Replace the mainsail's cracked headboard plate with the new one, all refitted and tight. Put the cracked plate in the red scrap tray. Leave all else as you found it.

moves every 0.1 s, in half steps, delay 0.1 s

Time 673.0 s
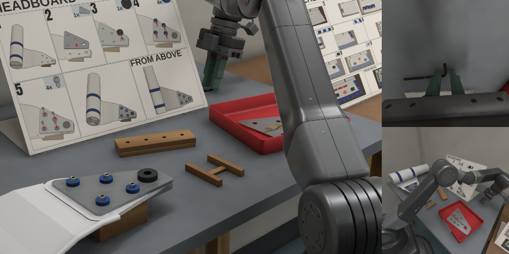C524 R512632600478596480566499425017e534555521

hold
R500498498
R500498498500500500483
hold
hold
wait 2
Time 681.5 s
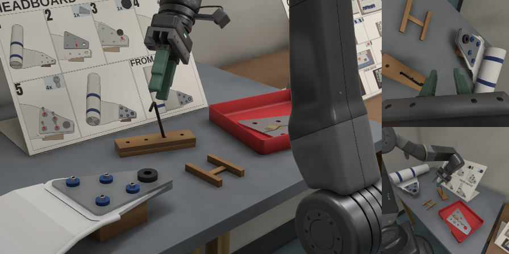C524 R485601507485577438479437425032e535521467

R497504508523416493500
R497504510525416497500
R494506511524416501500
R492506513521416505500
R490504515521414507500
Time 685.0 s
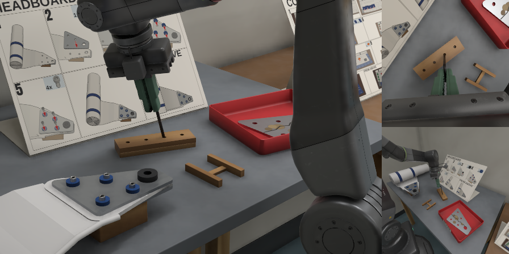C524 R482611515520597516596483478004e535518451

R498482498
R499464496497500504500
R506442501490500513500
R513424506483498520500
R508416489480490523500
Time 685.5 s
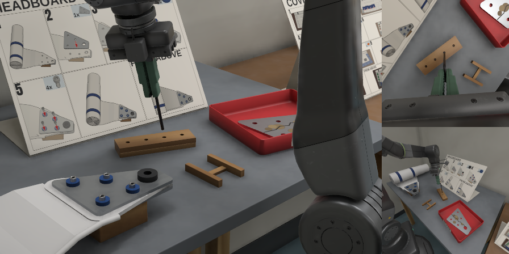C524 R482602515514598511597488479004e539517450

R495422463480478523500
R477450432486468514500
R464478412493460507500
R455494405498456502500
R455498403500456500500
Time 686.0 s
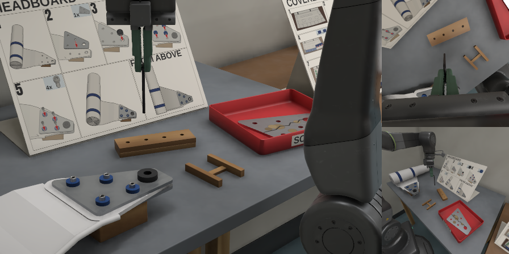C524 R478588500500600500600500507004e549516444

R453498402500458500500
R453498402498458502500
R453500402498456500500
R455500405498456500500
R456500411500460500500
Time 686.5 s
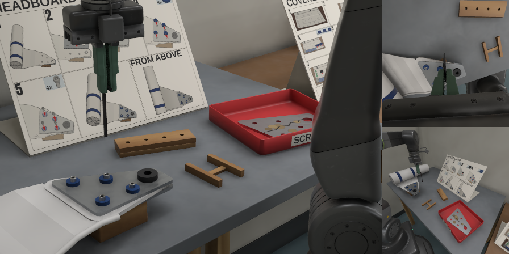C524 R465587473500600500589500546004e551515441

R461502420500464502500
R470506439498472502500
R481508463498482500500
R490506482
R497502495500498500500
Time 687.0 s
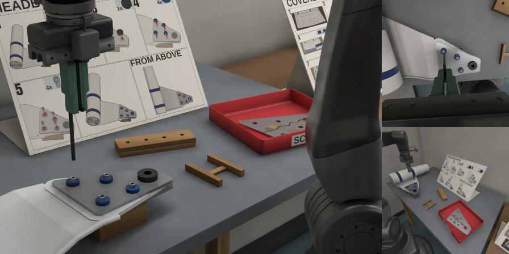C524 R457588457500600500574500567004e547516440

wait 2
R502500500
hold
R502508500500508500500
R498520500502522500500
R498528500502526500500
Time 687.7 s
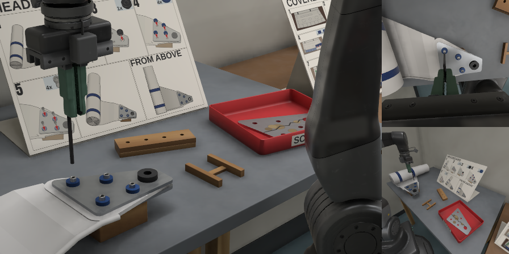C524 R457590457500600500577500564004e547516440

R498526498500520500500
R500522500500512500500
R500516500
R500510500
hold
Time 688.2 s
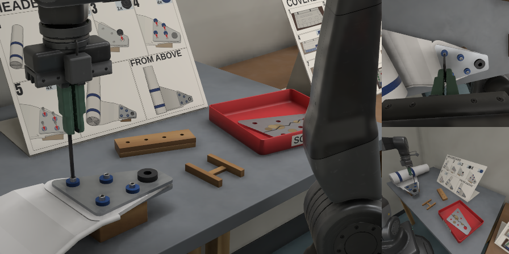C524 R456596456500600501585499553004e545516440

hold
R500500500500516500500
R498500500500538500500
R492500499500566500500
R488500498500590500500
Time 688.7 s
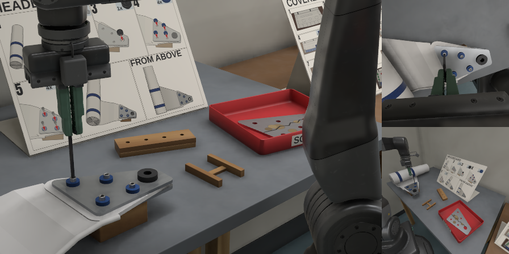C524 R456596456500600501593499535004e544516440

R486500500500600500500
R486500502500602500500
R487500506500604500500
R489500508500604502500
R490500511500602502500
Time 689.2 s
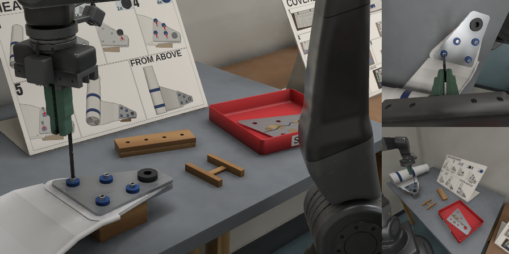C524 R452596456501600500583499445004e540517440

R492500513500602500500
R494500515500604500500
R498500516500604500500
R502500516500602500500
R504500515500602500500
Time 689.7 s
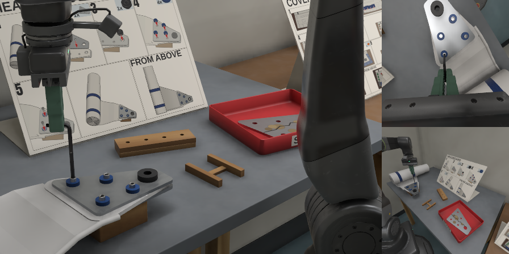C524 R450596460500600499502499400004e538517440

R508498515500604500500
R510498514500604500500
R512498512500604500500
R515498510500604498500
R515498508500600498500
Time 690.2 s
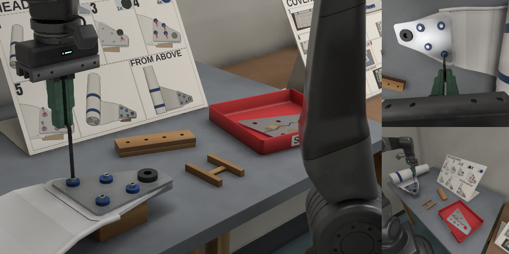C524 R451596463499600499420499441004e539517441

R515498506500592500500
R514498502500582500500
R512498502500572500500
R512498500498564500500
R510498499498554500500
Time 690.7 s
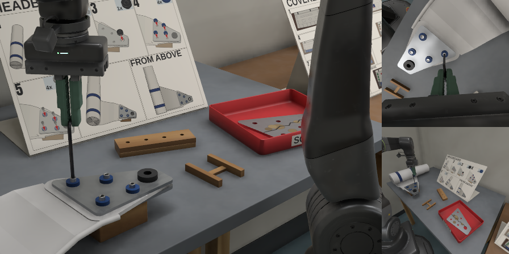C524 R454596464499600500401499511005e542516441

R508498499500538500500
R506498499500524500500
R506498499500516500500
R506498499500514500500
R506498499500514500500
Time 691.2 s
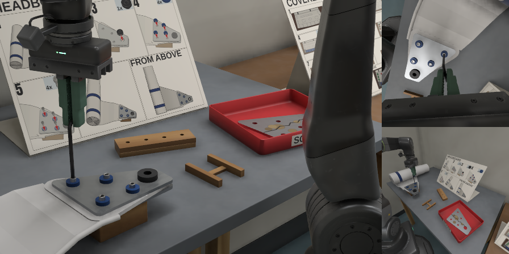C524 R455596464498600500406498534006e543516441

R506498499500514498500
hold
hold
R500498502500474500500
R495498503500448500500
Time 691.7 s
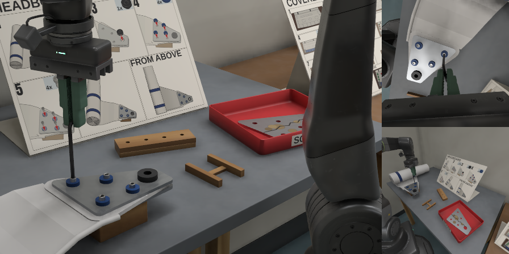C524 R455596464499600500407499537006e543516441

R496496501500460500500
R500494500
R502480500
R502468500500496500500
R502468498500466500500
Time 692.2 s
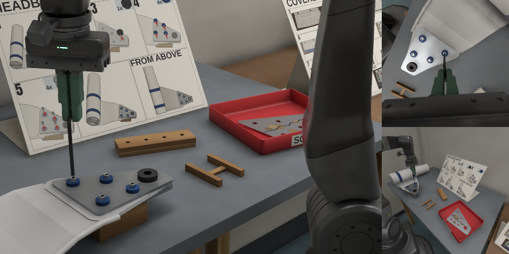C524 R455593464499600500401499514004e543516441

R505476497500434500500
R507484495500410500500
R507490491500398500500
R510492487500394500500
R512494486500394500500
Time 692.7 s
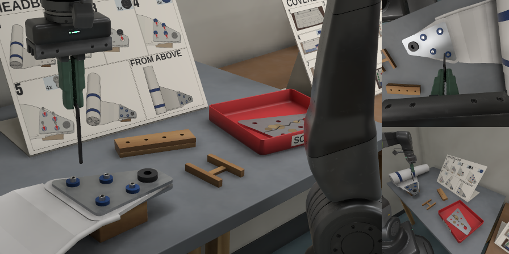C524 R456588462499600499417499444004e545516440

R514498484500392500500
R515498482500392500500
R519498481500392500500
R523500479500394500500
R525500479500394500500
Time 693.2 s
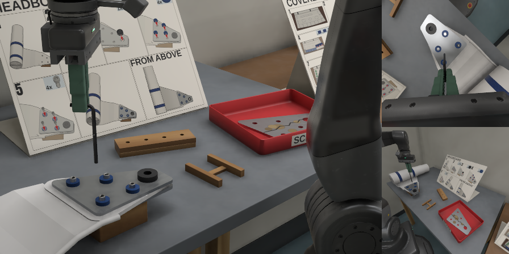C524 R460588458500600499503499400004e549516440

R527500482500392500500
R533500484500392500500
R535498485500392500500
R536500487500392500500
R536500491500394500500
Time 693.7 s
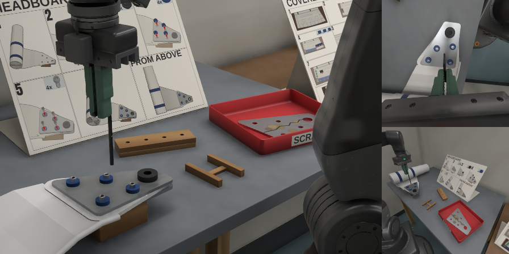C524 R468588453501600500586499450004e557515440

R537500493500394500500
R537500495500394500500
R536500499500396500500
R532500503500404500500
R524500503500426500500
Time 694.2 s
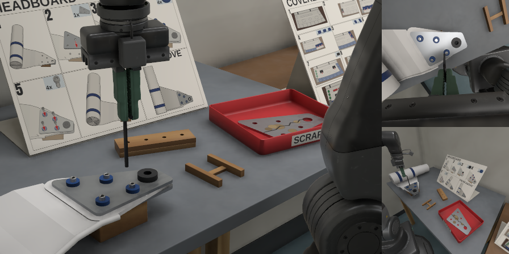C524 R478588452501600501590499544004e567516440

R518500503500448500500
R510500501500472500500
hold
hold
R500500502500500500500
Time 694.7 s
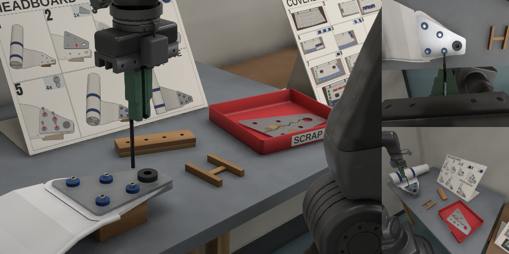C524 R481588452500600501571499571004e571516440

hold
R498506500500508500500
R496520499500520500500
R494528499500524500500
R496526501500522502500
R498522500500514502500
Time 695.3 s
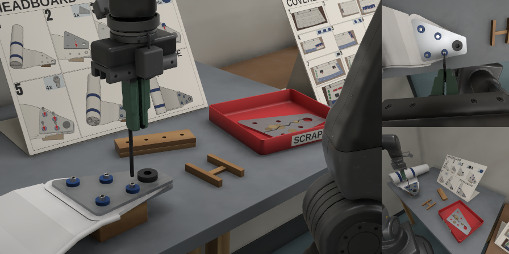C524 R480593452501600501579499561004e569516440

R500516500
R500510500
hold
R500502502
hold
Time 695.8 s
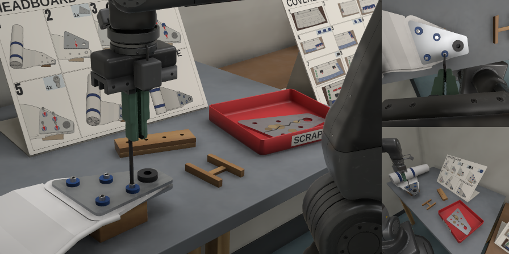C524 R479596452500600501582500557004e569516440

hold
R498500500500516500500
R496500499500538500500
R492500497502566500500
R488500498502588500500
